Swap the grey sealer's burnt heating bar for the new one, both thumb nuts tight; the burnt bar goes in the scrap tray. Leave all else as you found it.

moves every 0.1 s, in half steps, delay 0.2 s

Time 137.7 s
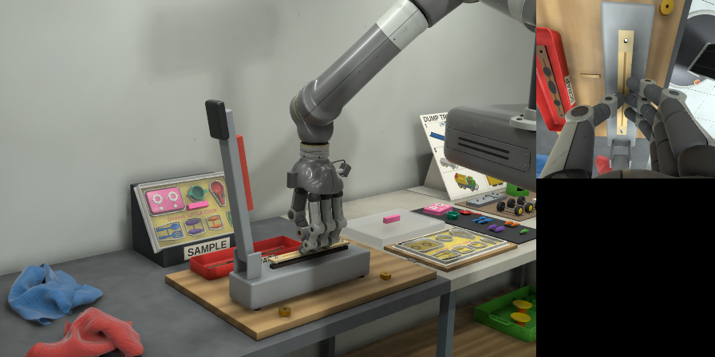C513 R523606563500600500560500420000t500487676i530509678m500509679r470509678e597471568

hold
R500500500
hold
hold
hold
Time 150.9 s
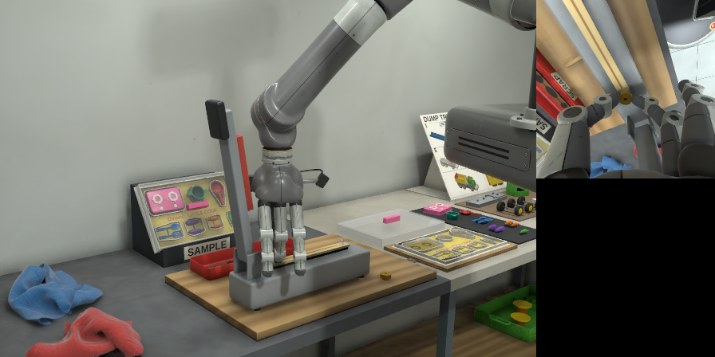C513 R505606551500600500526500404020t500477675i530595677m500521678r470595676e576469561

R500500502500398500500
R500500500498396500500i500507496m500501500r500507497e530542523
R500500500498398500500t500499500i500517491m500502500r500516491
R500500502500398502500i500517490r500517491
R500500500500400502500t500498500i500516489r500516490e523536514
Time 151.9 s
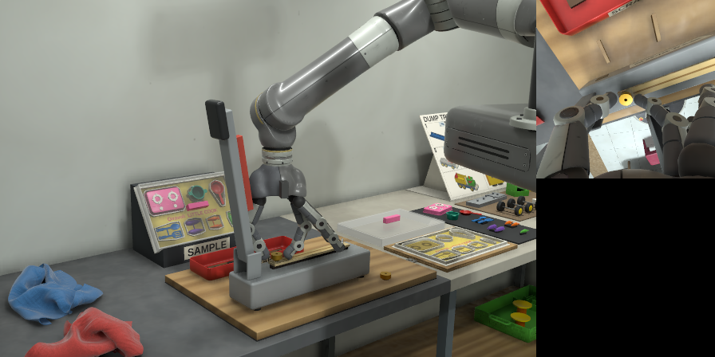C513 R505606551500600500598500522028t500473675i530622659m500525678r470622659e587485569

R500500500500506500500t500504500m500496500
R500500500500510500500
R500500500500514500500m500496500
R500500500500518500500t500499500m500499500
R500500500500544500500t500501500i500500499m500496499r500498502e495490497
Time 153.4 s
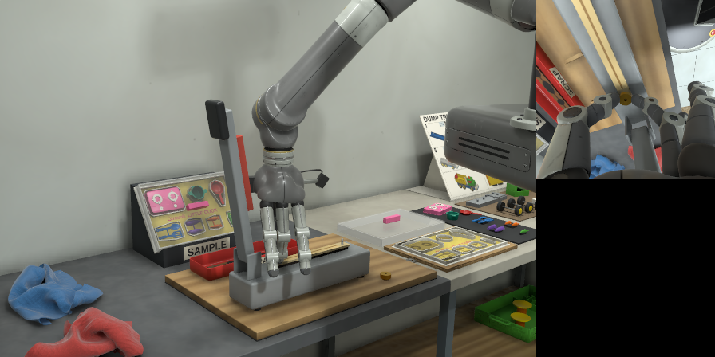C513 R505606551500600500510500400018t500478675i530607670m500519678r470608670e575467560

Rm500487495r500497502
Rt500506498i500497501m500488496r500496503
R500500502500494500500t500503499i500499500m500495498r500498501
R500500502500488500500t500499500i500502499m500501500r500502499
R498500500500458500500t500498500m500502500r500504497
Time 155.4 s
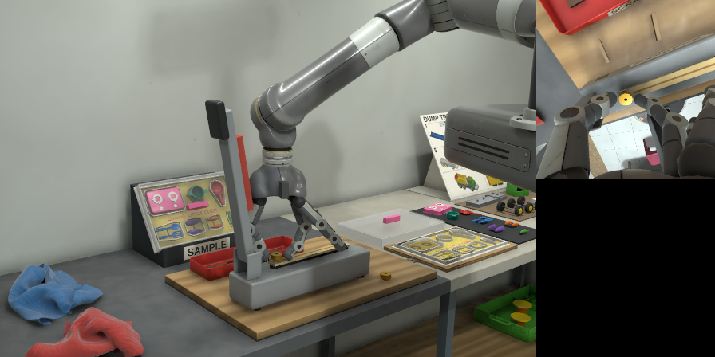C513 R505606551500600500598500520027t500474676i530624657m500524678r470623659e587485569

R500498500500516500500t500501499m500497498r500501500
R500498500500534500500t500504498i500496504m500492496r500495504
R500500500500570500500t500507497i500493506m500487494r500493506e491480493
R500500500500594500500t500508497i500493506m500487495r500490508
R500498500500600500500i500492506m500487496r500493505
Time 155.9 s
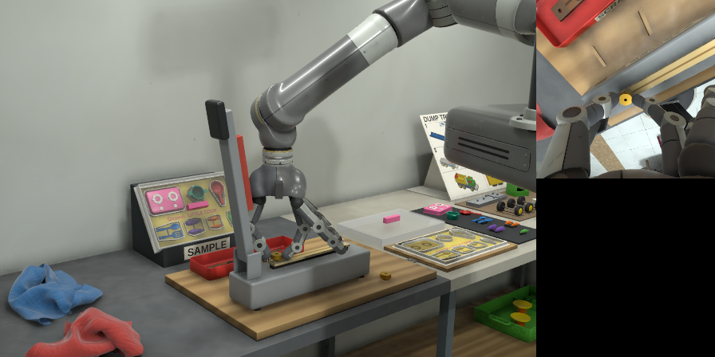C513 R505606551500600500599500487019t500477675i530621660m500520677r470618663e585482568

R500498498500602500500i500492506r500495503e475464482
R500498500500604500500i500492506r500498501
R500498500500602500500i500492505
R498498500500602500500i500492505r500503498e472466476
R498498500500582500500i500493504
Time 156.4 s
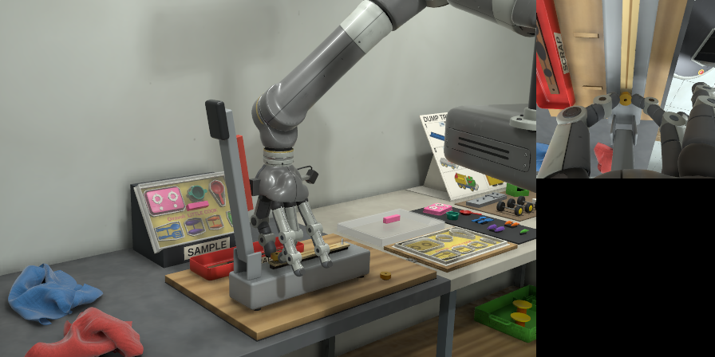C513 R505606551500600500544500410018t500478675i530610669m500519677r470604673e578471562

R500498500500540500500i500493504
hold
Ri500495502
hold
R498500502500496500500t500504499i500499500m500493498r500502499
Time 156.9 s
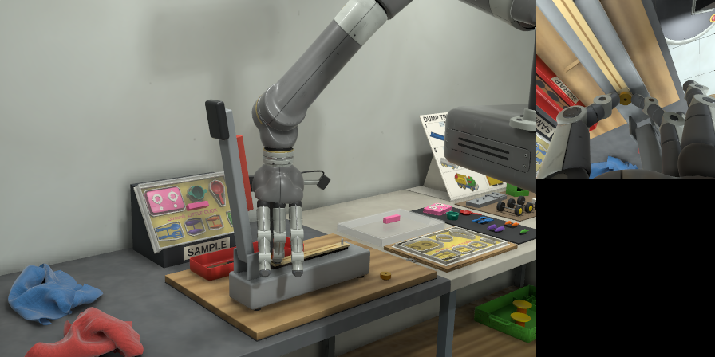C513 R505606551500600500507500400018t500478675i530599675m500519678r470604673e575467560

R498500502500492500500t500501500i500503499m500499500r500501500
R500498500500472500500t500498500m500501500
R500500500500432500500t500497500m500502500e521526519
R500500500500402500500
R502500502500396500500e528540524
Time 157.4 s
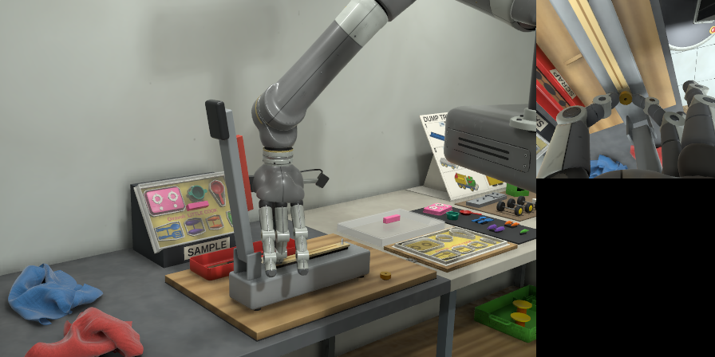C513 R505606551500600500534500406022t500476675i530601674m500522678r470604673e577470562

R500500500500398500500i500501499m500502500r500502499
R500502500500398500500e526540520
R500500500500398500500i500504498r500504497
R500500500500398500500i500513492m500501500r500510493e525538516
R500500500500408500500t500499501i500516489m500501500r500510493
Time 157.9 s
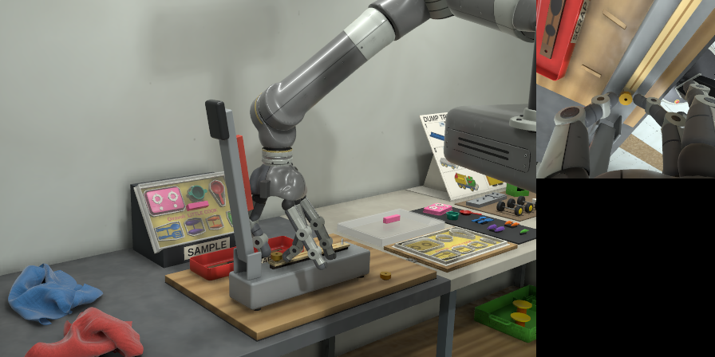C513 R505606551500600500597499478026t500475675i530603673m500524678r470605672e584481568

R500500500500446500500i500514490r500511492
Rt500499501i500511491r500509493
Rt500499500i500507494r500507494
Rr500506495
Rt500505500i500503498m500495500r500505496
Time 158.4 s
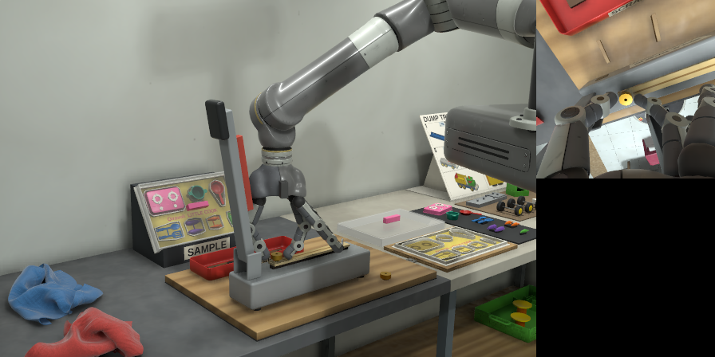C513 R505606551501600500598499521028t500473676i530623658m500525678r470620661e587485569

R500500500500506500500t500503500i500501500m500496499r500504496
R500500500500512500500t500506498i500495504m500491497r500499500
R500500500500516500500t500501500i500499500m500498500r500501499
R500500500500526502500t500504499i500500499m500494498r500499501
R500500500500558502500t500507498i500501499m500488496r500494505e495480495
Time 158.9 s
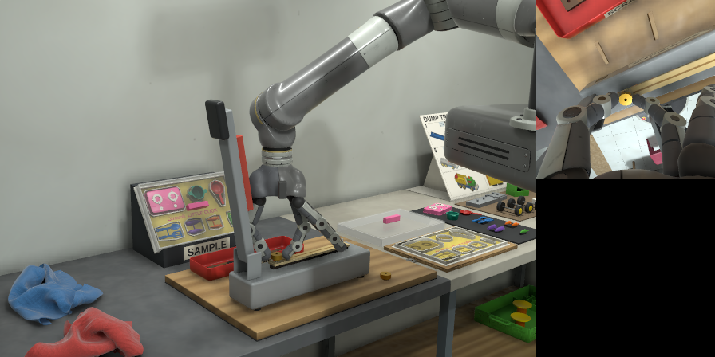C513 R505606551501600500599499513020t500477675i530618662m500521677r470622659e586484569

R500500498500588500500t500508497i500497503m500485495
R500500498500600500500i500494504m500486495r500492506e477466486
R500498498500602500500t500508497i500494504r500492506
R500498500498604500500i500494504m500486495r500492505e477466482
R498498500500602500500i500492505r500492505
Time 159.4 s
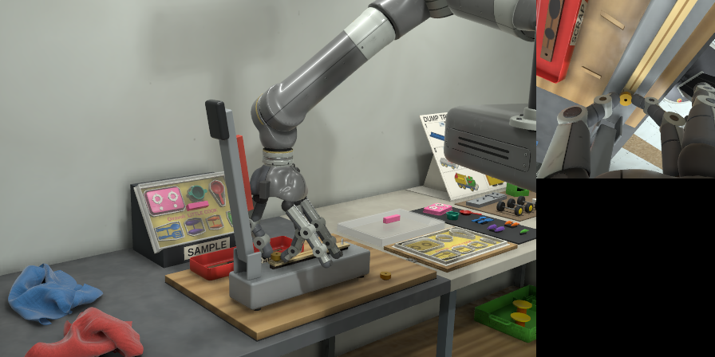C513 R505606551500600500579500439018t500478675i530612667m500520677r470614665e582476566

R500498500500602500500i500492505r500492505e472468478
R500498500500592500500r500492505
R498498500500554500500i500495503r500492505
Rr500492504
hold
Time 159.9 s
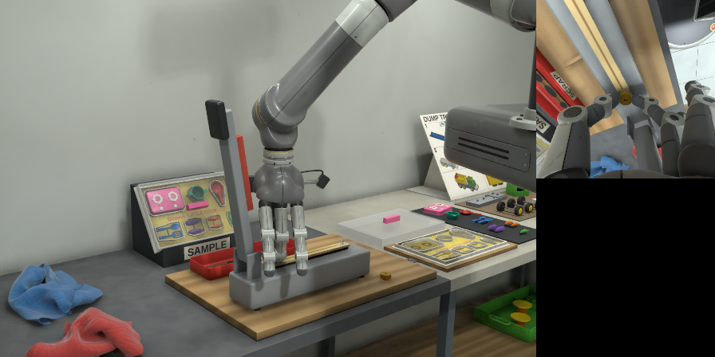C513 R505606551500600500507500400018t500478675i530602673m500520677r470601674e575468560

hold
R498500500500494500500t500505499m500490497r500498501
R498500500500482500500t500502499m500497499r500501500
R500498500500446500500t500499500i500501500m500501500r500502499
R500500500500410500500t500498500m500502500e528534524
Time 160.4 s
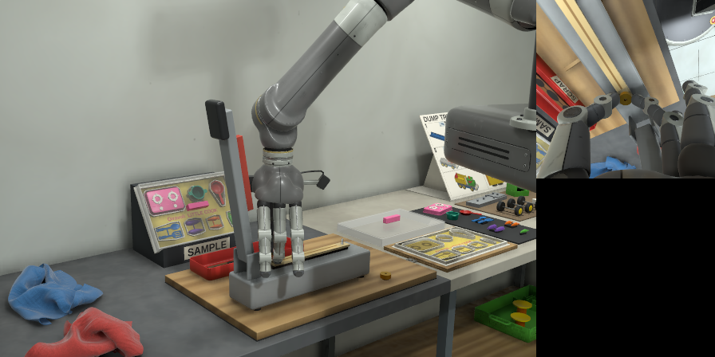C513 R505606551500600500512500401019t500478675i530601674m500520678r470597676e575468560

R500500500500396500500t500497500m500502500
R500500502500396500500i500499500e526540522
R500500502500396500500t500499500i500500499m500501500
R500502500500398500500i500500499e528540520
R500500500500398500500i500505497m500501500r500505498
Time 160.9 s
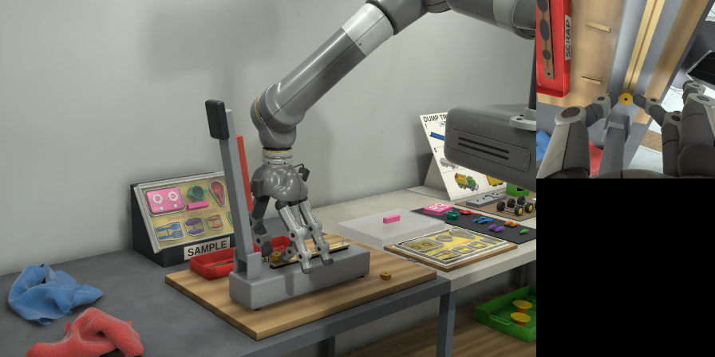C513 R505606551500600500588500452025t500475675i530601674m500523678r470598674e583478566

R502500500500400500500t500499500i500511493r500513493e523540514
R500500500500430500500i500516489m500502500r500516490
R500500500500472500500i500515490r500515490
Rt500499500i500512491r500513490
Ri500508494r500509492
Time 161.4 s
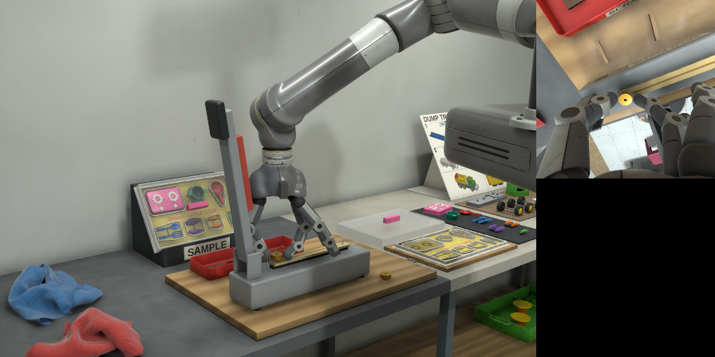C513 R505606551501600500598499522027t500474675i530618663m500525678r470617664e587486569

Rt500501500i500505495m500499500r500507494
R500500500500504500500t500504500m500495500
R500500500500510500500
R500500500500516502500t500504500m500496500
R500500500500518500500t500502500i500504496m500496499r500498501
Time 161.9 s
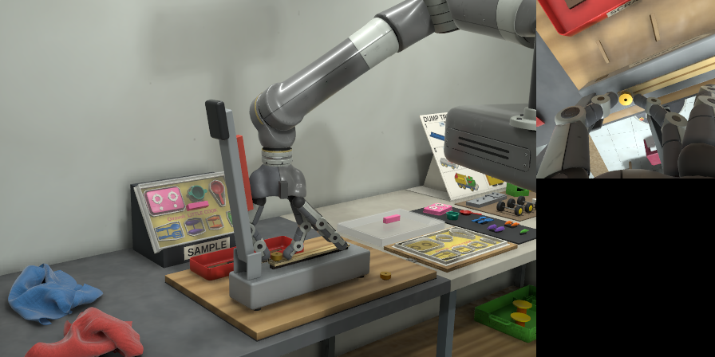C513 R505606551501600500598499518022t500476675i530620661m500522678r470625656e587485569

R502500500500544500500t500504499i500501499m500491497r500496504
R500500500500578500500t500508497i500497502m500486495r500493506e486472490
R500500500500598500500i500495504m500487495r500492506
R500500500500602500500t500509497i500495504m500486495r500492506e479466485
R500498500500602500500i500497502r500492506
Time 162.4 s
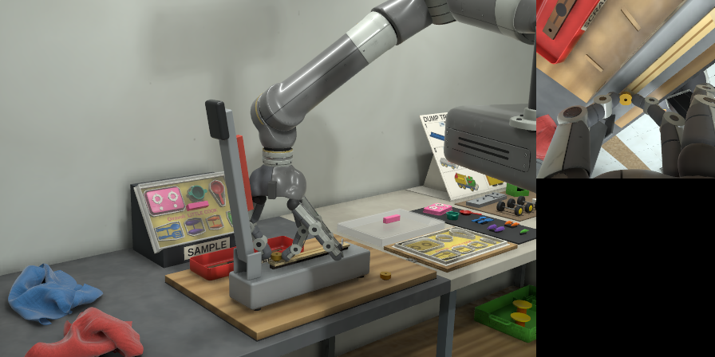C513 R505606551500600500593500462018t500478675i530613667m500520678r470619662e583479567

R500498500500602500500i500497502r500492505
R500498500500602500500r500492505e474466480
R500498500500600500500i500497502r500492505
R500500500500570500500r500492505
R498500500500528500500r500492505
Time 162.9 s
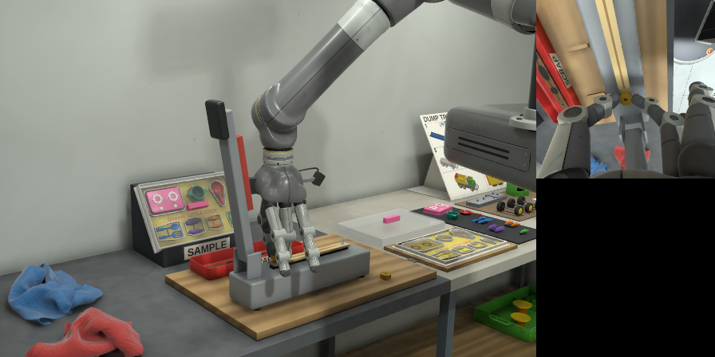C513 R505606551500600500520500402018t500478675i530608670m500520678r470607670e577469561

R498498500r500493504
hold
Rt500508498m500487496r500498501
R500500500500496500500t500503499m500494498r500501500
R500500500500490500500t500499500m500501500r500502499
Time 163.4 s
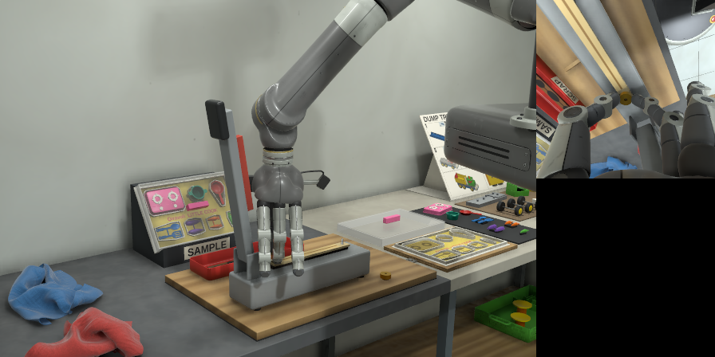C513 R505606551500600500507500400018t500478675i530607671m500520678r470598675e575468560

R500500500500460500500t500498500m500502500
R500500500500420500500t500497500m500503500e526532522
R500500500500398500500
R500500500500396500500
R500500500500398500500t500499500i500506496m500501500r500508495e528536520
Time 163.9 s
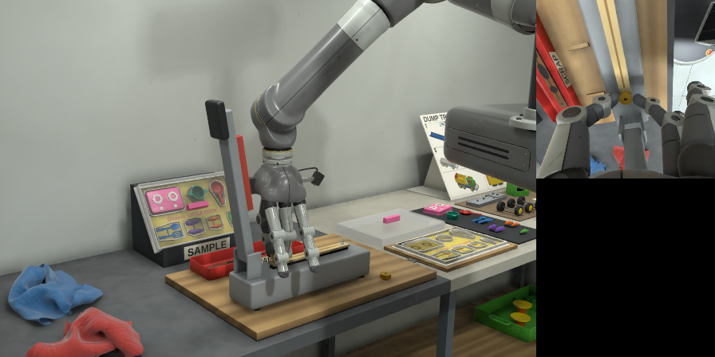C513 R505606551500600500557500418024t500475676i530607671m500523678r470600675e580473564

R500500500500398500500t500498500i500510493m500501500r500515491
R500500502500398500500i500513490m500501500r500519487e527540518
R500500500500400500500i500510492m500501500r500514490
R500502498500418500500i500508493r500510492
R500500498500460500500i500505496r500506495
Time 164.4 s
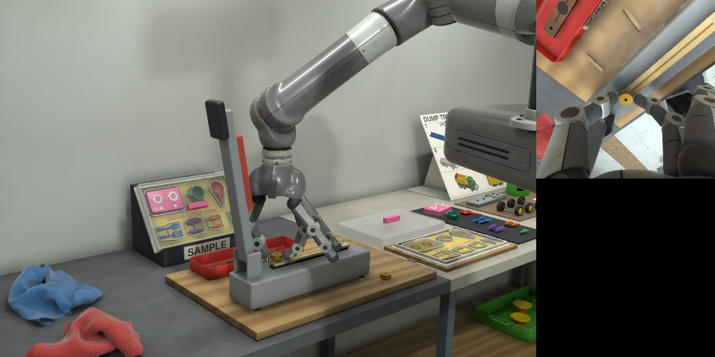C513 R505606551501600500600499503028t500473676i530618663m500524678r470618663e586484569

Ri500505496r500504496
R502500500500500502500i500504496
Rr500503497
Ri500503497r500503497
R500500500500504500500t500504500i500503497m500495500r500504496
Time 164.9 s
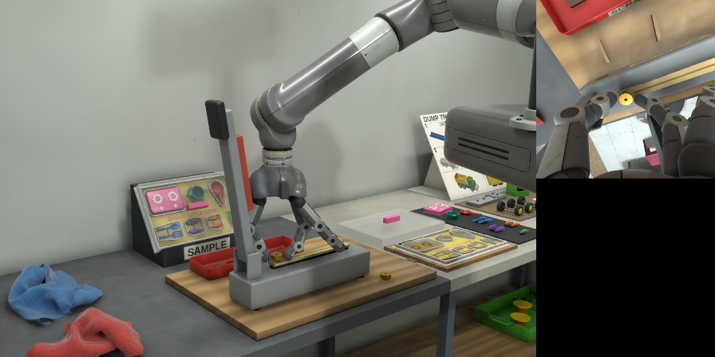C513 R505606551500600500598500521028t500473676i530621660m500525678r470621661e587485569

R500500500500508500500e498506500
R500500500500512500500t500504500
R500500500500516500500t500501500m500497499r500504496
R500498500500534500500t500503499i500502498m500493498r500503498
R500500500500570500500t500507497i500498502m500488495r500499501e486478492
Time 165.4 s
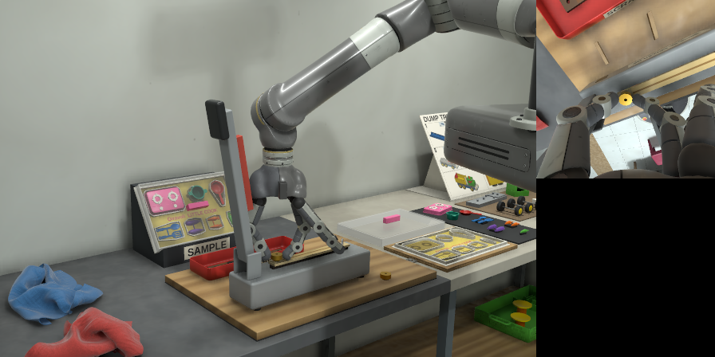C513 R505606551500600500599500512021t500476676i530620661m500521678r470620661e587485569

R500500500500594500500t500508497i500494504m500486495r500495504
R500498500498600500500t500509497i500493505m500486495r500491507
R498498500500602500500i500493505r500491507e477466484
R498498500500604500500i500492505r500493505
R500498500500602500500i500492505r500495504
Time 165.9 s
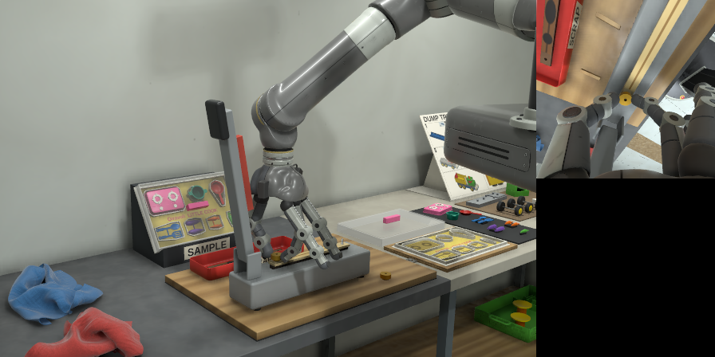C513 R505606551500600500568500427018t500478675i530612667m500520678r470612667e582476566

R500498500500602500500i500492505
R498498500500582500500i500492505e479474481
R498498500500540500500
hold
hold
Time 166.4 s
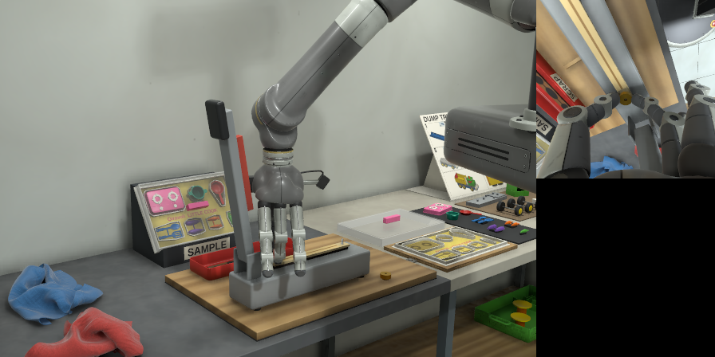C513 R505606551500600500507500400018t500478675i530600674m500520678r470606672e576468561

R500498500500494500500t500506498m500488496
R500498500500482500500t500502500m500496499r500501500
R500500500500446500500t500499500i500501500m500501500
R500500500500410500500t500498500m500502500e524534522
R500500500500396500500t500497500m500503500
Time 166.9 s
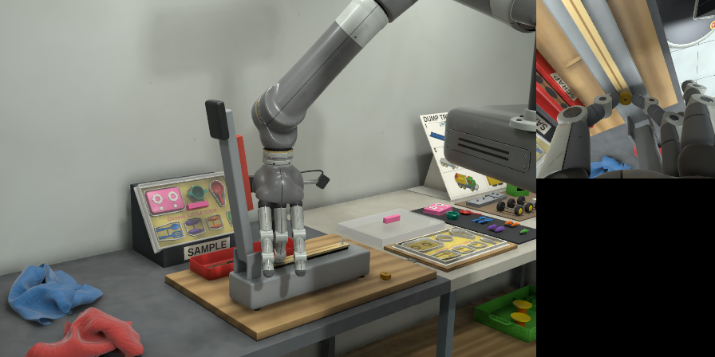C513 R505606551500600500526500404020t500477675i530600675m500521678r470606672e577470562

R500500500500396500500i500499500r500498501e526542522
R500500500500398500500r500498502
R500500500500400500500i500509494m500502500r500508494
R500500500500398500500t500499500i500514491r500514490e525538516
R502500500500400500500i500515490r500516488
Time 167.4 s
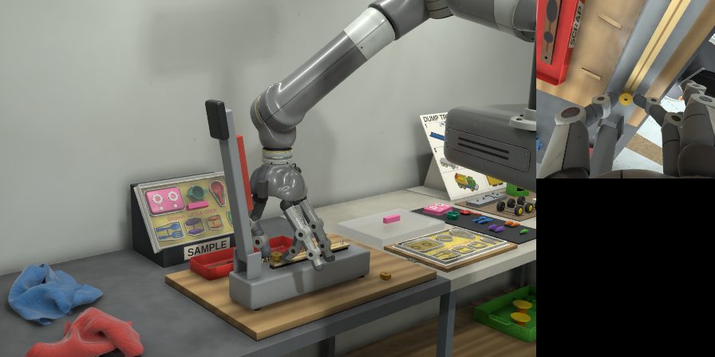C513 R505606551500600500595500470026t500475675i530601674m500524678r470606671e584480567

R500500500500430500500t500499500i500514490r500512491
R500500500500472500500t500499500i500512491r500507494
Ri500508493
Ri500504496r500502498
Rt500501500i500502498m500498500
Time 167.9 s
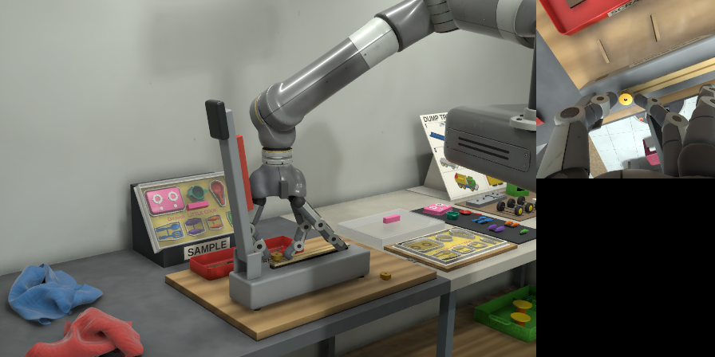C513 R505606551501600500598499521028t500473676i530622660m500525678r470622660e587485569

R500500500500504500500t500504500i500504496m500495500
R500500500500510500500m500495500
R500500500500514500500t500504500m500496500e504500501
R500500500500518500500t500502499i500504497m500496498r500502498
R500500500500544500500t500505498i500501499m500490496r500499501
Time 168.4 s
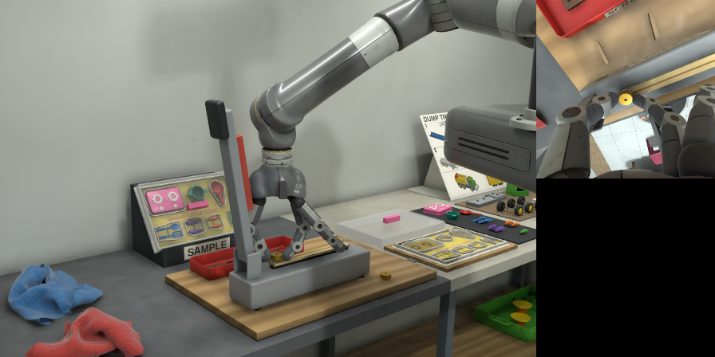C513 R505606551500600500599500513021t500477676i530620661m500521678r470622660e587485569

R500500500500578500500t500508497i500496503m500486494r500495504e484474491
R500498500500598500500i500492506r500492506
R500498500500602500500i500492506m500486495r500491507e479462485
R500498500500602500500t500508498i500492506r500492506
R500498500500602500500i500492505r500492505e477464482
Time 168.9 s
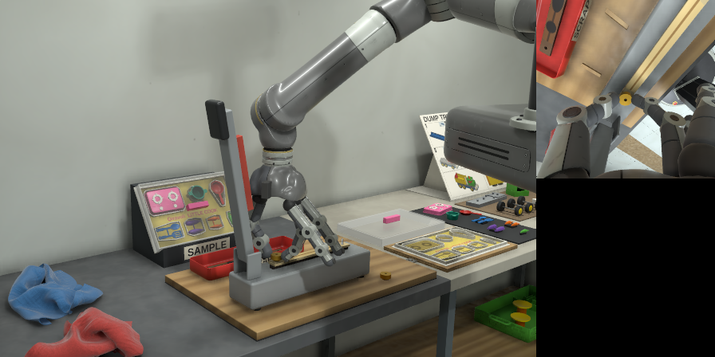C513 R505606551500600500578500437019t500478675i530614666m500520677r470613666e583478566

R498498500500602500500i500492505r500496503
R500498500500600500500i500492505r500496502
R500498500500570500500i500492505r500496502e481476483
R498500500500528500500i500493504r500498501
Ri500496502r500496502
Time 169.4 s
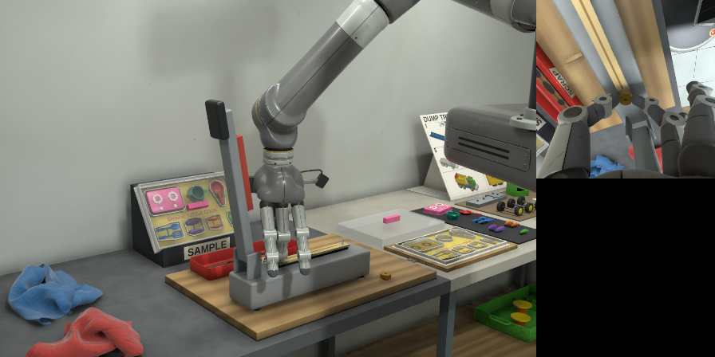C513 R505606551500600500508500400018t500478675i530602673m500520677r470604672e576468561

R500498500500500500500i500498501r500495502
Rt500507497i500498501
Rm500488496r500497502
R500500500500496500500t500503499i500499500m500494498r500501500
R500500500500490500500t500499500i500501500m500501500r500503499
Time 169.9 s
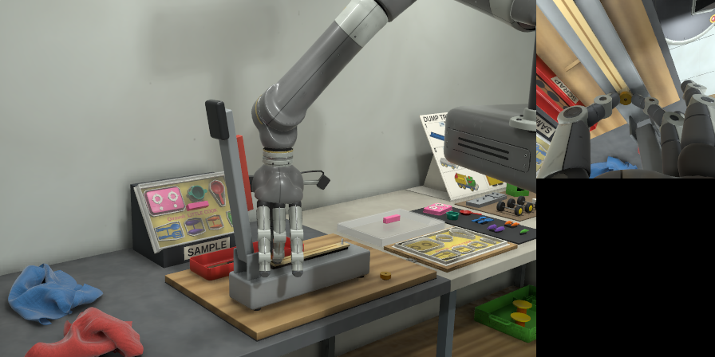C513 R505606551500600500507500400018t500478675i530598675m500520677r470600674e576468561

R500498500500460500500t500498500m500502500r500502499
R500500500500420500500t500497500m500503500e524530520
R502502500500400500500
R500500500500396500500t500498500e530540523
R500500500500396500500i500507496m500501500r500507496
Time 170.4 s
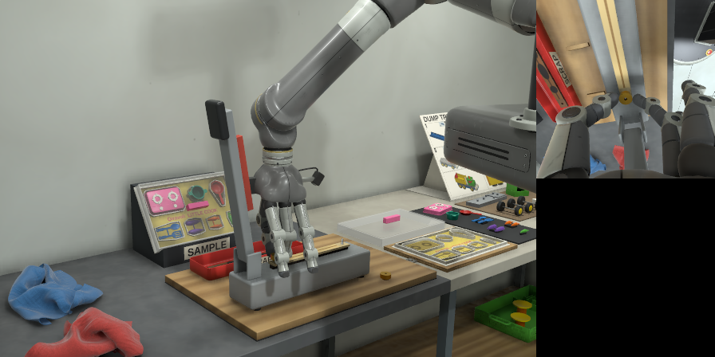C513 R505606551500600500557500418024t500475675i530599675m500523678r470602673e580474564

R500500500500398500500t500499500i500516490m500501500r500513491
R500500500500398500500t500499500i500516489m500501500r500517488e525536516
R500500502500398500500
R500502500500418500500i500505496r500510492e518532511
R500500500500460500500t500499500i500507495r500506495
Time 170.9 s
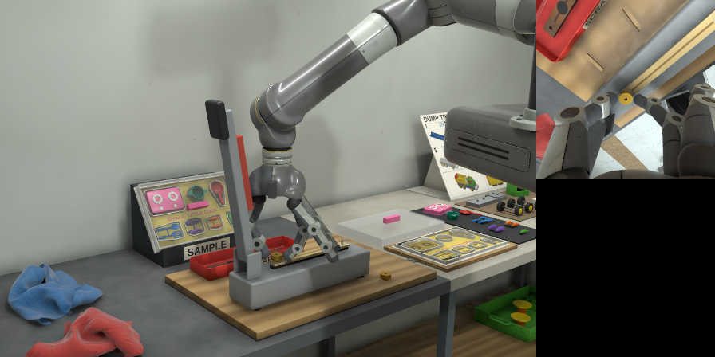C513 R505606551500600500600500503027t500474675i530613667m500524678r470618663e586484569

hold
Rr500503498
Ri500507494
R500500500500504500500t500504500m500496500
R500500498500508500500
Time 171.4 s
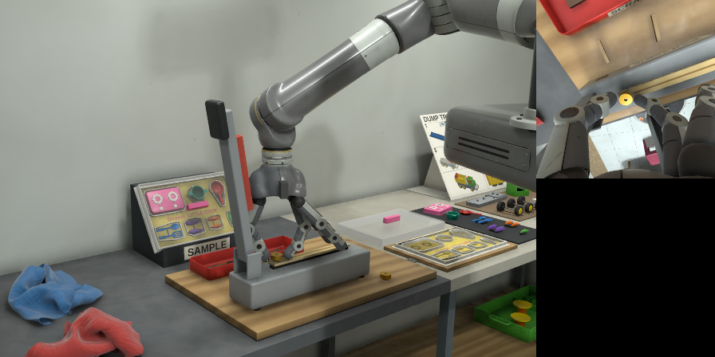C513 R505606551501600500598500521028t500473676i530620661m500524678r470625657e588486570

R500500498500512500500t500504500i500502498m500496500
R500500500500516500500t500501500m500499500
R500500500500534502500t500502499i500499501m500494498r500500499
R502500500500568500500t500506498i500496503m500489496r500496503e491478493
R500500500500594500500t500508497i500493506m500486495r500493506
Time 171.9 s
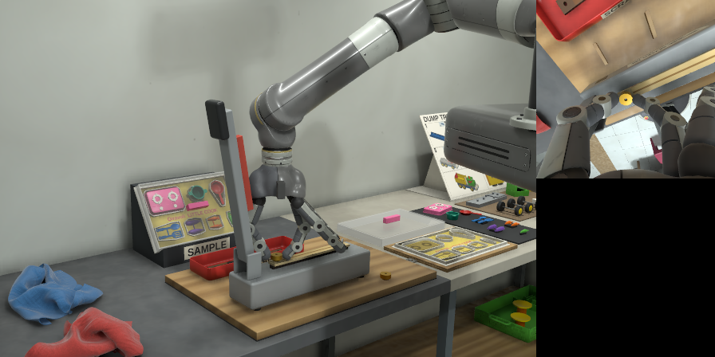C513 R505606551500600500600500496021t500477675i530622659m500521678r470621660e586484569

R500500498500602500500i500492507r500493505e479464485
R500498498500602500500t500508498i500492506m500487496r500494504
R500498500500602500500i500492506r500495503e477464482
R498498500500602500500i500492505r500492505
R500500500500602500500i500494504r500492505
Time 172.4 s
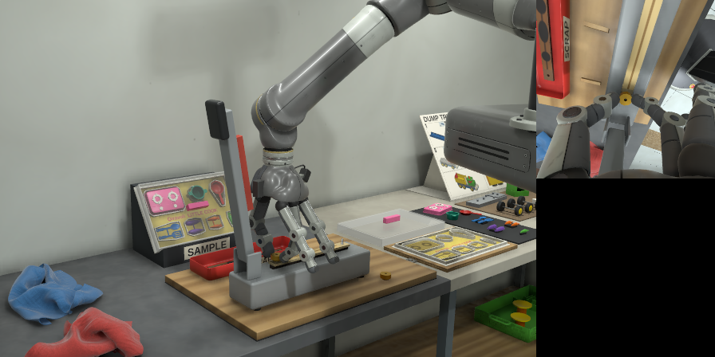C513 R505606551500600500561500421019t500478675i530612667m500520678r470610668e581474565

R500500500500582500500i500497502r500492505e477472482
R498498500500540500500i500496502m500486495
R500500500500510500500
hold
Ri500496502m500487495r500499500
